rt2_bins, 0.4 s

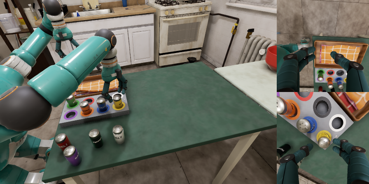R 596 -30 97, -1 0 -100, 71 71 0, 52, tips 0 -35 146, 12 34 146, -12 34 147. L 382 282 179, 0 0 -100, 100 1 0, 40, tips 0 29 145, 12 -28 147, -12 -28 146. Base. Camera 621 -524 480, 12 78 -61, 98 -20 -6

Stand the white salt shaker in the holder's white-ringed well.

0 125 100 141 128 128 128 149 128 128 128 128 128 128 128 128 128 128 128 128 128 128 128 174 128 128 128 128 128 128 128 128 128 128 128 128
